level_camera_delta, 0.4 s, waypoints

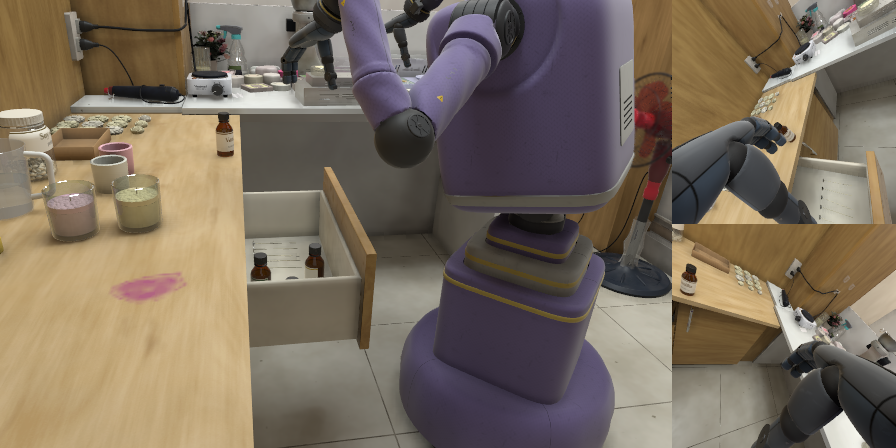R 136 154 1303, 0 100 0, -82 0 57, 83, tips 17 -11 104, 26 92 107, 7 92 107. L -42 161 1002, 0 100 0, 82 0 -57, 83, tips 17 11 104, 26 -92 107, 7 -92 107. Camera 544, 2 42 91, 100 -4 0

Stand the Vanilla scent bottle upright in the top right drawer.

L492502505500497500495t500496501i500505500m500505500
